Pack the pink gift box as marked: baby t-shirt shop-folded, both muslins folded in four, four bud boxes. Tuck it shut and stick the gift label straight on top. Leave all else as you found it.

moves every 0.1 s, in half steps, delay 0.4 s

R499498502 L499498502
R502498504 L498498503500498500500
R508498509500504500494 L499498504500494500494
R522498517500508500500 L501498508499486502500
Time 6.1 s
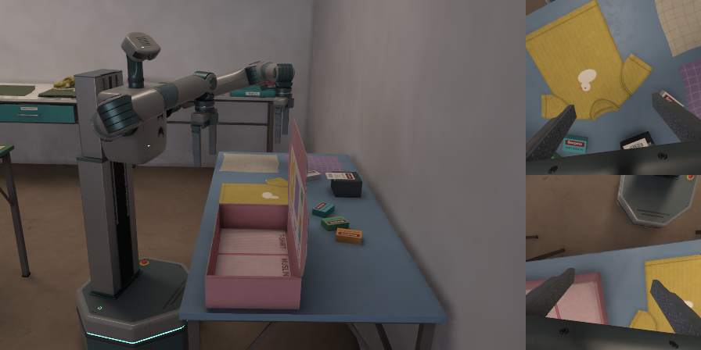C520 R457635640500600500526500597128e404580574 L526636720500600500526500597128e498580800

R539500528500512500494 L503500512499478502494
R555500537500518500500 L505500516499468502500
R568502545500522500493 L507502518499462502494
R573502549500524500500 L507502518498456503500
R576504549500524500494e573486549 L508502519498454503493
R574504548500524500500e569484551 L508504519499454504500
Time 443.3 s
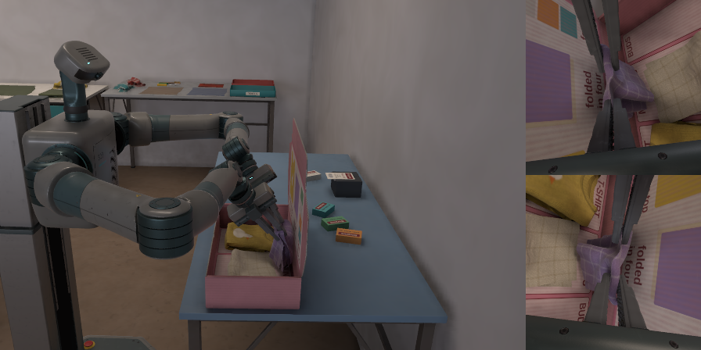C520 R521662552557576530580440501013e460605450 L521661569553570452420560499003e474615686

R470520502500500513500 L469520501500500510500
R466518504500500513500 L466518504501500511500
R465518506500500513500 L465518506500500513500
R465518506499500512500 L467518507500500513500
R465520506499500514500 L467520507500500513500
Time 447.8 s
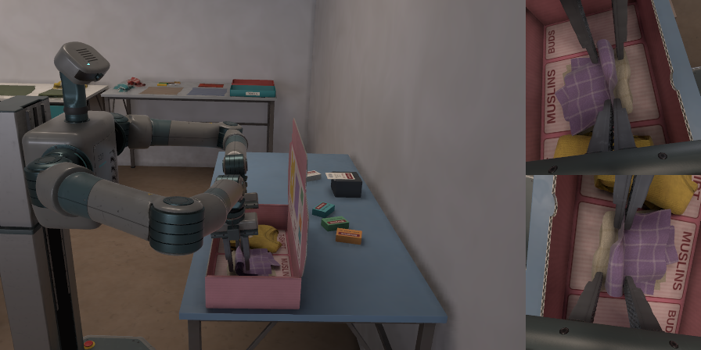C520 R492686547510598514599490501036e464606456 L492685570510587452401511499003e473625686

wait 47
R499498502498500499490
hold
R499498502500500500497
hold
R498498499500500500495
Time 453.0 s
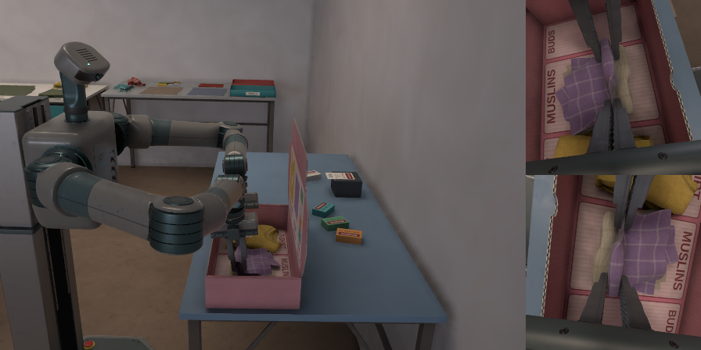C520 R492686546510598514599490501020e464606456 L492685570510587452401511499003e473625686

hold
hold
hold
hold
hold
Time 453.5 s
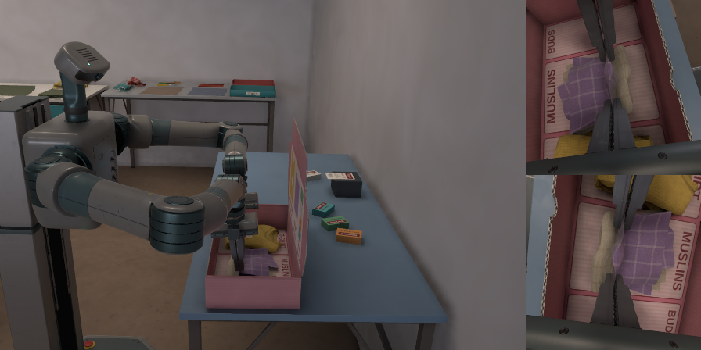C520 R492686547510598514599490501003e464606456 L492685570510587452401511499003e473625686

R500496500 L500496500
R502492501 L502490501
R504482501 L504482501
R508474499 L509474502
R513466500 L513466500e504474498
R516460499 L516460499
R518456499 L518456499
R518456499 L517456501
R520458500 L520456500
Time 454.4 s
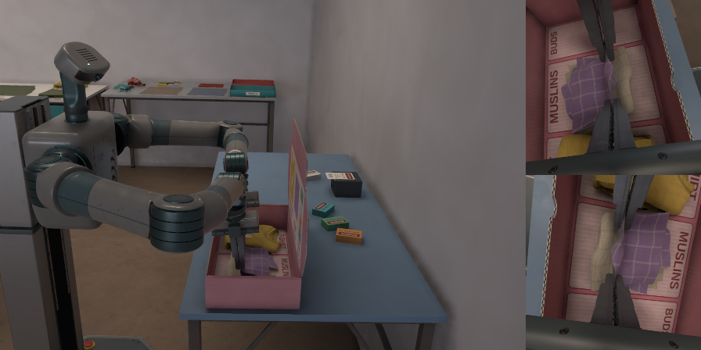C520 R493684547510599514599490501003e464605456 L492683570510587452401511499003e473624686

R522458502 L522458502
R520458500 L522458502
R520456500 L520456500
R514456501 L514454501
R510452500 L508454499
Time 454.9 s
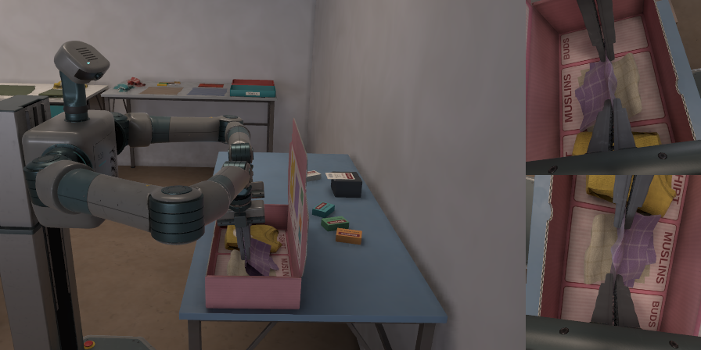C520 R497676546510599514599490502003e464601456 L496675570510587452401510499003e474618685

R504452501 L503452500
R500452500 L500452500
R497452500 L499452502
R497452500 L497452500
R497452500e496472502 L497450500
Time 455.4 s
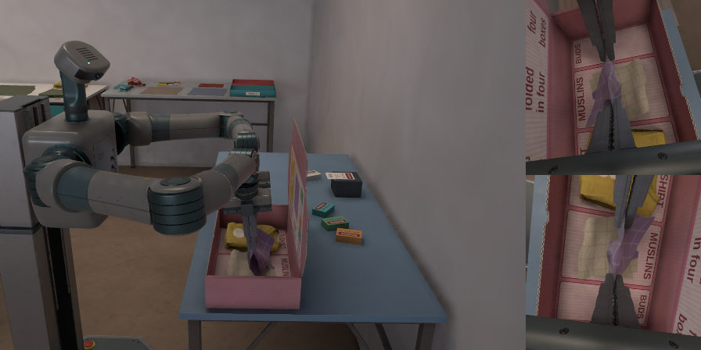C520 R501667546510599514599490501003e464596457 L500666570510587452401510499003e474613685

R497452500 L494452501
R496454499 L494456501e499472502
R494460501 L494460501
R494470501 L496470502
R494480501 L497478500
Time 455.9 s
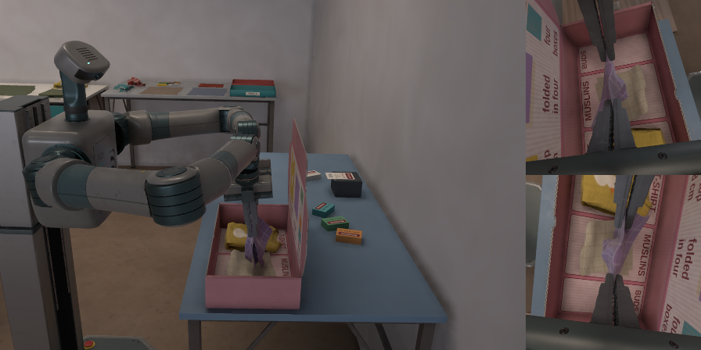C520 R501658546510598514599490501003e464591458 L501656570510587452401511499003e474607684

R496488502
hold
hold
hold
hold
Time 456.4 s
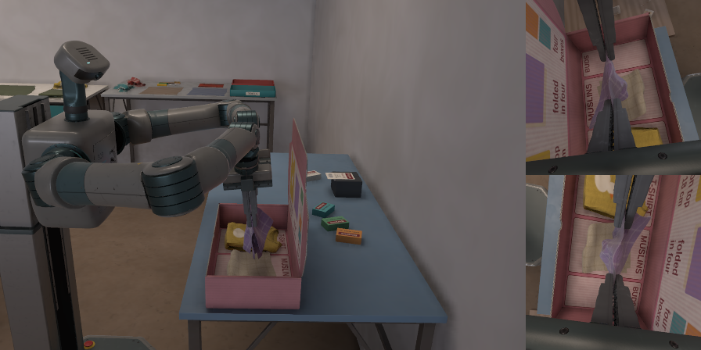C520 R500650546510599514599490501003e463587458 L500649570510587452401511499003e474602684

hold
hold
hold
hold
hold
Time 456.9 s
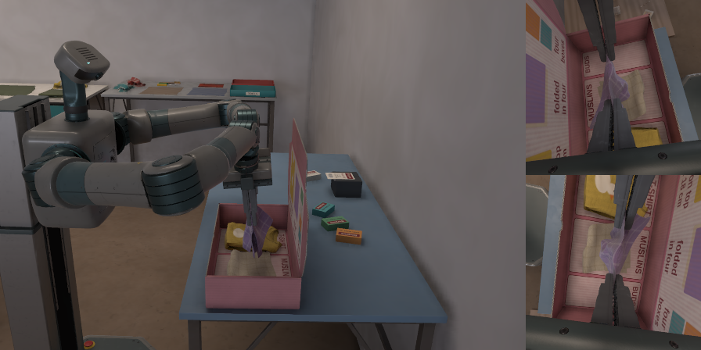C520 R500650546510599514599490501003e463586458 L500649570510587452401511499003e474602684

hold
hold
hold
R493494499 L492494501
R484488501 L483488502499500502500
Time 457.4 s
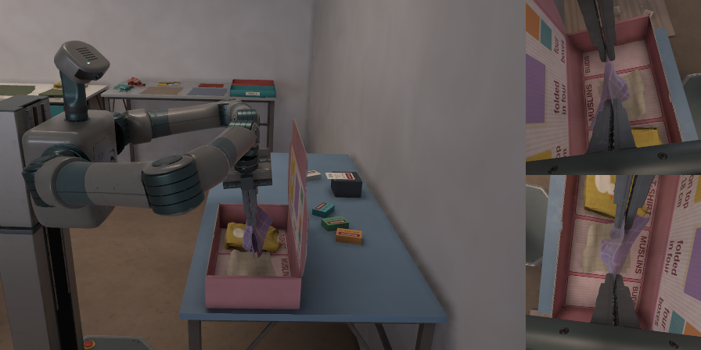C520 R500650546510599514599490501003e463586458 L500649570510587452401511499003e474602684

R470478500 L469478501
R456468498500500503500 L456466501
R444454500 L444454500500500503500
R437444499501500506500 L437444499499500504500
R439436501501500506500 L437436499501500506500
R442432500499500507500e482458497 L442432500501500506500
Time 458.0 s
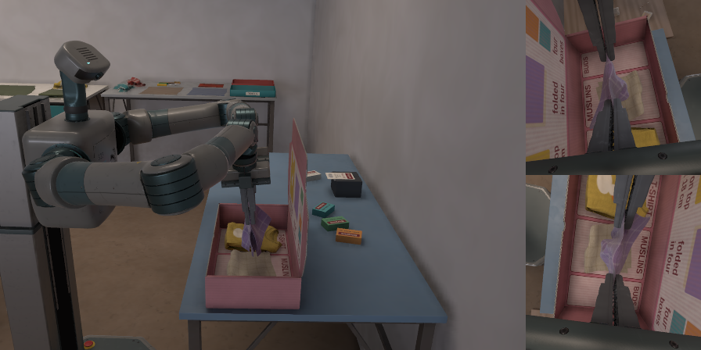C520 R498648546510598514599489502003e462586457 L498647570509587452401510499003e474601684

R447426500 L447426500501502506500
R453422499498500506500 L454422500499502507500
R460418499499500507500 L459418501499500507500e492450494
R467418500499500507500 L467416500499500507500e491450495
R474420500501500508500 L474420500501500508500
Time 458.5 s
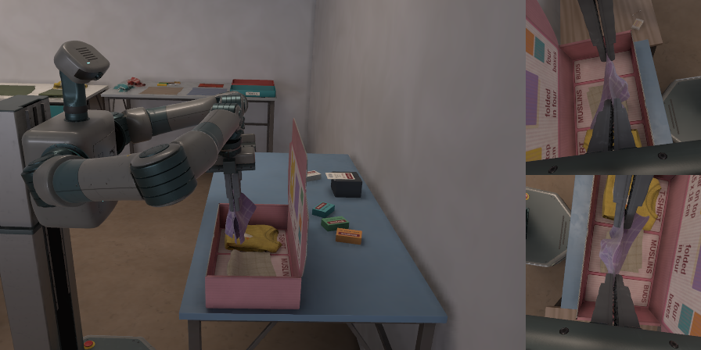C520 R487637546507599514600492501003e459579455 L487636570508587452400508498003e473594685

R479428501499500507500 L480428500499500507500
R486444502499500507500 L484444501499500507500
R492462501 L492462501
R496478502 L494478501
hold
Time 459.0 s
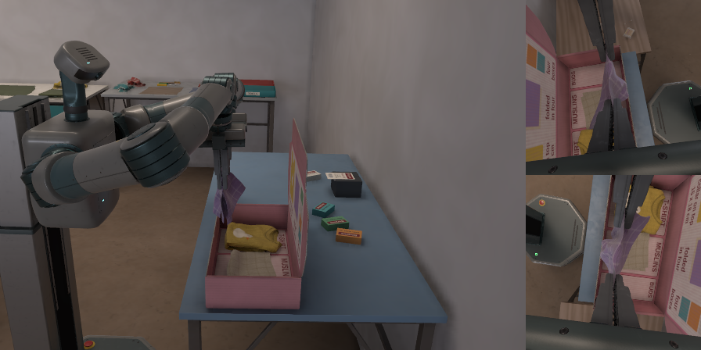C520 R479621546503599514600497501003e455570456 L479620570503588452400503498003e471584684

hold
R497498500
hold
hold
hold
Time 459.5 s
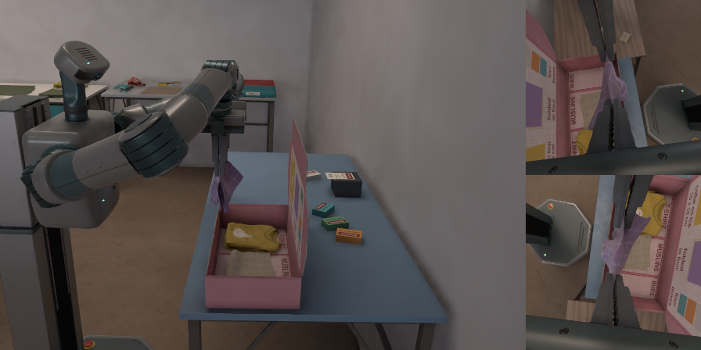C520 R478613546500599514600500501003e455567458 L478613569501588452400500498003e471580682

B500504500
B501509500
B501516500
B501523500
B501530500
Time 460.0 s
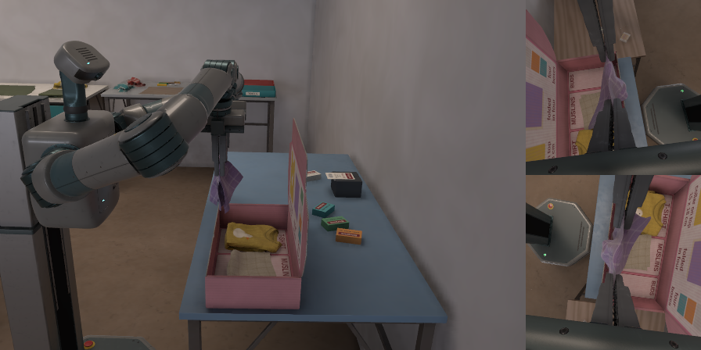C520 R478613546500599514600500501003e454567458 L477612569501588452400500498003e471580682

B502536501
B503542501
B503547500
B503552500
B503556501
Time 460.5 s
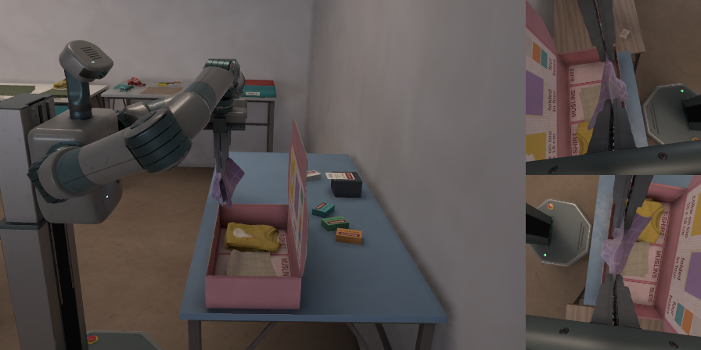C520 R478613555500599514600500501003e455567468 L478613579501588452400500498003e471580692

B503561501
B503564501
B503567501
B504570501
B504572501
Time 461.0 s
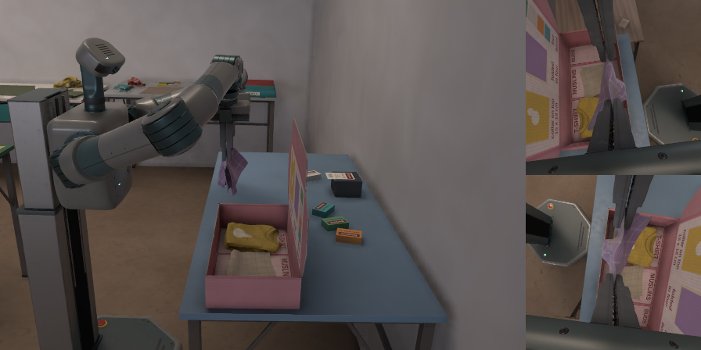C520 R480613582500599514600500502003e457567494 L480613605501588452400500498003e473580718

B504573501
B504573501
B504573500
B504573500
B504572501
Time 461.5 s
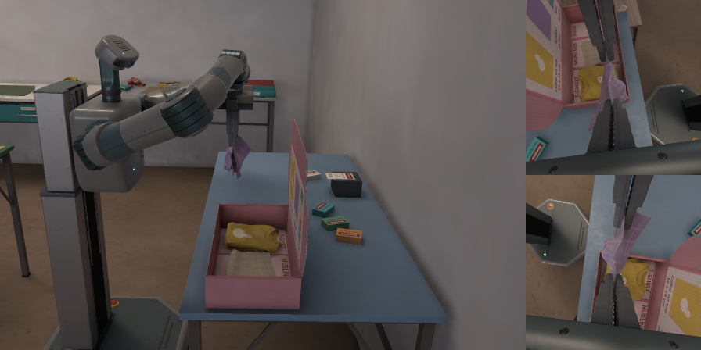C520 R482613619500599514600500502003e460567531 L482612642501588452400500498003e474580755

B504569501
B504566501
B504564501
B503560501
B503556500
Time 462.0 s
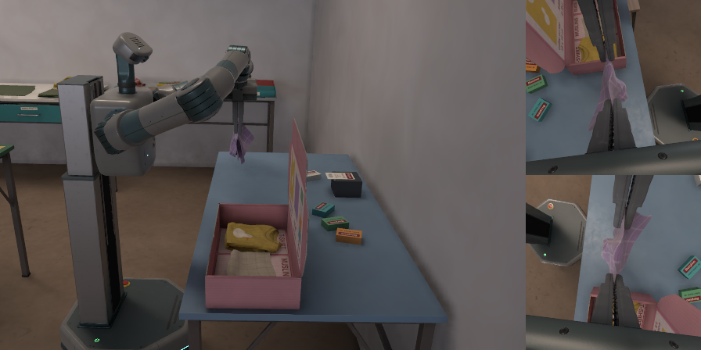C520 R485613659500599514600500502003e462567570 L484612682501588452400500498003e476580795

B503551500
B502546501
B502540501
B502534500
B502528500
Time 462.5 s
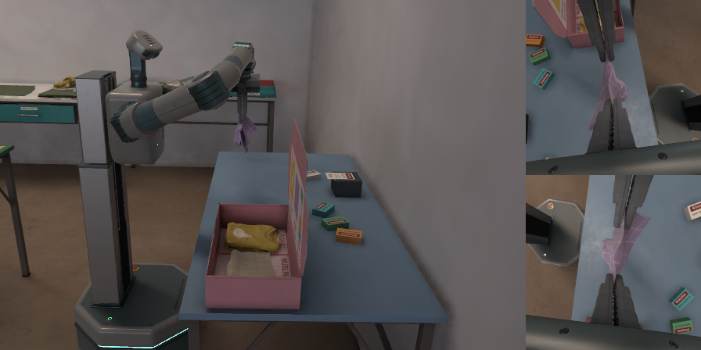C520 R487613693500599514600500502003e464567604 L486613716501587451400500497003e478580829

B501522500
B501515500
B500508500
hold
hold
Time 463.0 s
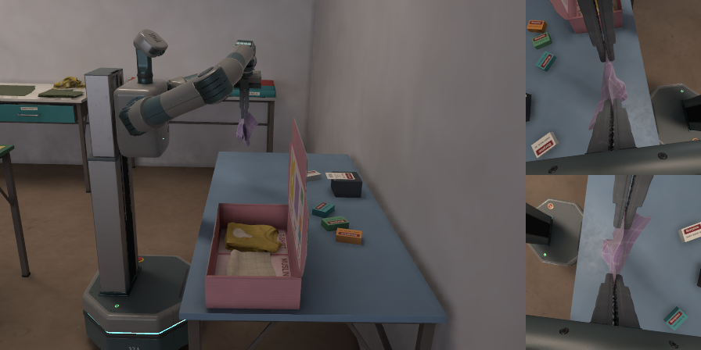C520 R488613714500599514600500503003e466567625 L487612737501587451400500497003e479580850

hold
hold
hold
hold
hold
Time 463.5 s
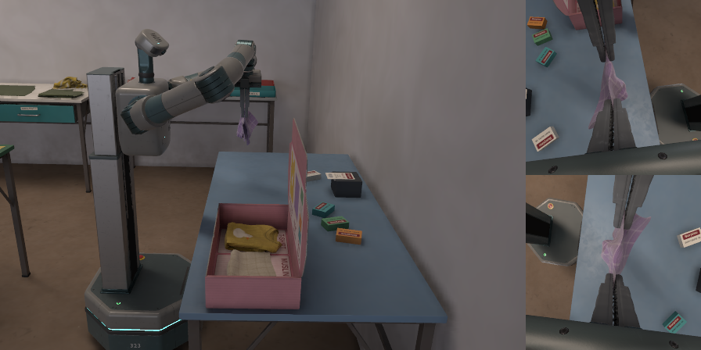C520 R488613718500599514600500503003e466567629 L487612741501587452400500497003e479580854

hold
hold
R497498500500500500532
hold
hold
hold
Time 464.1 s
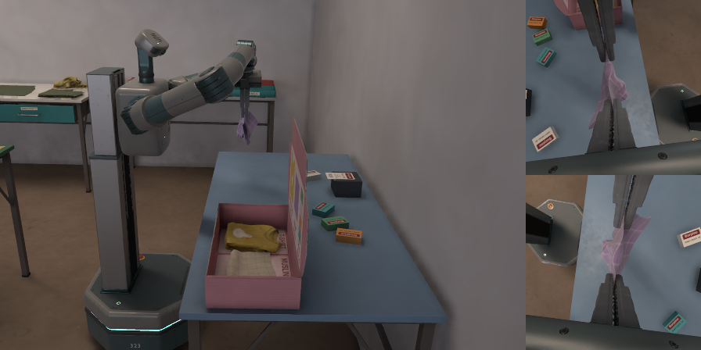C520 R488613718500599514600500503003e466567629 L487612741501588452400500497003e479580854

hold
hold
R499498502500500500506
R499498502501502498500 L499498502500502500500
R499500502503502500508 L498498503
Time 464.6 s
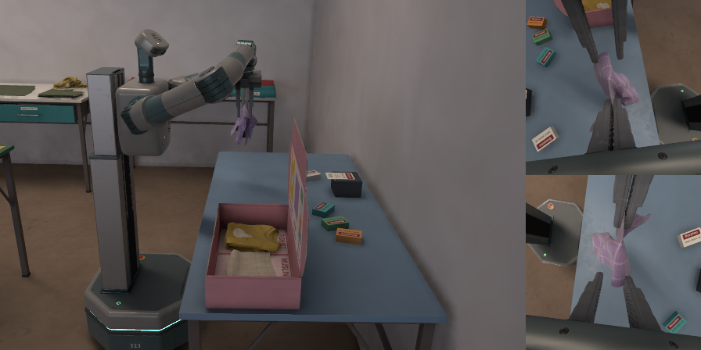C520 R488613718500599514600500503035e466567629 L487613741501588452400500497003e479580854

R498500496511502499500 L496498515
R499500489520502500505 L495496529500502500500
R498498480527502501500 L493492545
R499498479532500502500 L493490555
R499500489534500501500 L493490561
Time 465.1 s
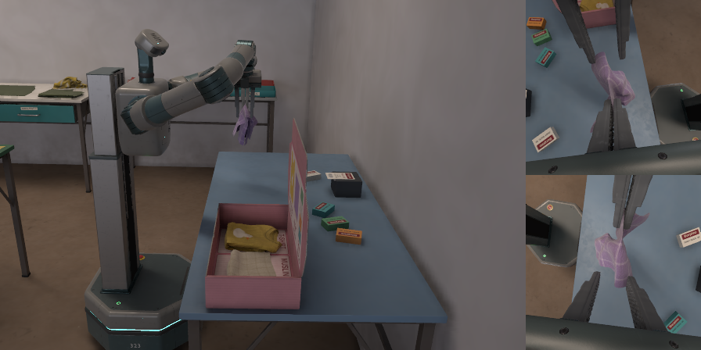C520 R488613718500599515600500502044e465567629 L487612741501588452400500498003e479580854

R497504500536500500500 L495488559
R497508513538500499500 L496488558
R498514522538500499503 L497488553
R499520527538500499500 L498486552
R498524532537500501500 L498486552
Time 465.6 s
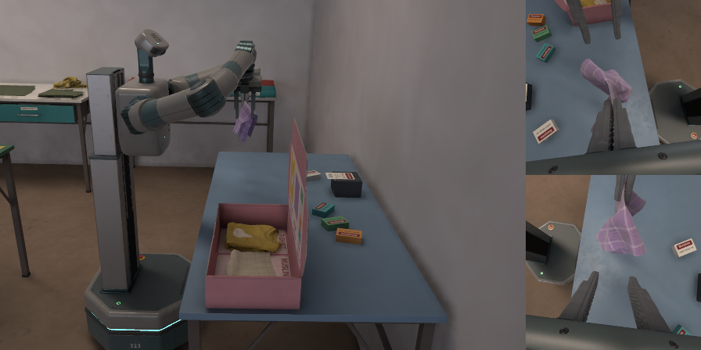C520 R488614714500594535600500501049e460575617 L486611751501587451400500499003e475581861

R497528533540500501500e476562466 L499484550
R497530536540500501500e478564470 L498486549
R496532538540500501500 L497486546
R496534538538500499503 L497486546
R497534536538500499500 L498488544
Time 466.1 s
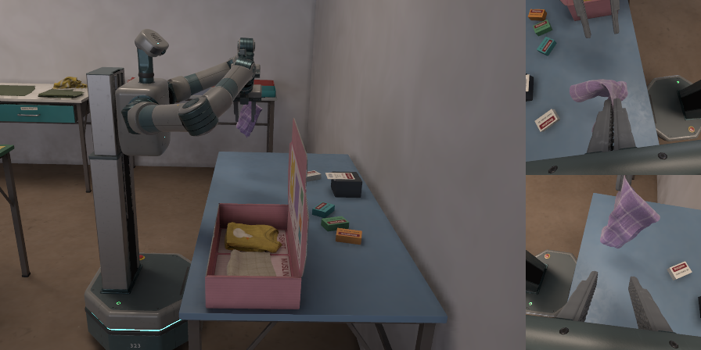C520 R488617719500581558600500501052e455588608 L486609762501587452400500499003e470583870

R499532534538500499500 L499488547e474502530
R497532536538500499500 L497490546
R497532536538500499500 L497490546
R497534536539500502500 L497490543
R496534535539500502503 L498492544
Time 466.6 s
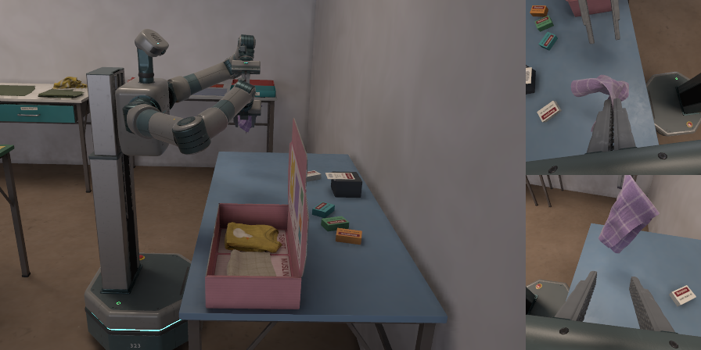C520 R488625727499562578600500501055e450602602 L486606771501587452400500499003e465584876

R497536536540500501500 L500492543
R497536536538500499500 L498492542
R497538533536502500500 L498492539
R498534529530502500500 L497494533
R497526523524502501500 L498494526
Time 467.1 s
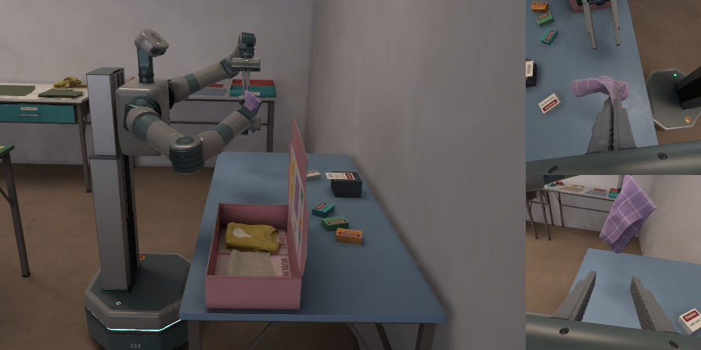C520 R488632734498538592600500501058e447617599 L486605780501587452400500499003e460585882

R498516516517500501500 L497496518
R498508509
hold
R497500500501500498500
R497498500
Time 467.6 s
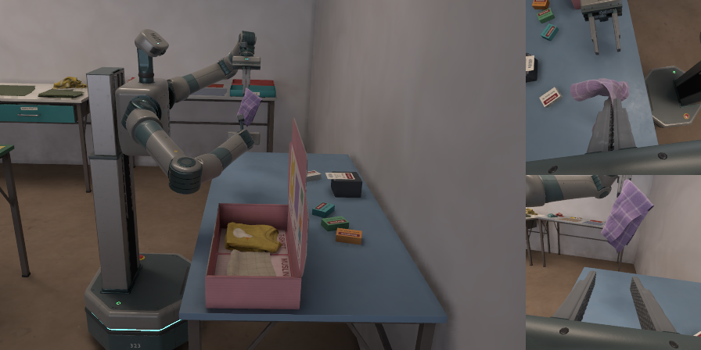C520 R488639740499517599600500501058e445635601 L486603787500587452400500499003e456587887

hold
hold
hold
hold
hold
hold
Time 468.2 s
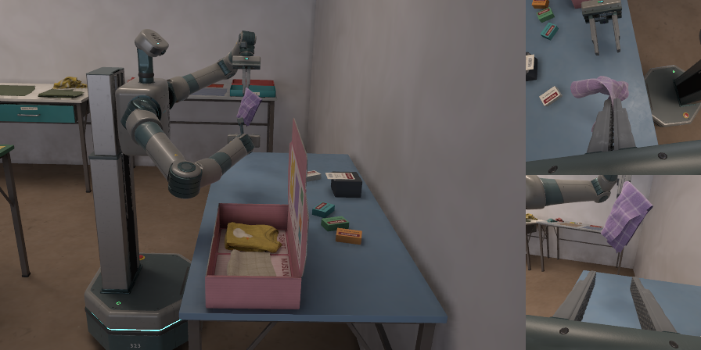C520 R488640741499514599600500501058e444639602 L486603788500588452400500499003e455587887

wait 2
R497496500 L499496502
R497488500e504486501 L499488502e499490502
R497474500e503472500 L497474500e499476502
R497456500e504458501 L497456500e500460500
R497442500e504450501 L496440499e502450497
R497444500e503450502 L497442500e502452497
R498446499e503452502 L497446500e504452498
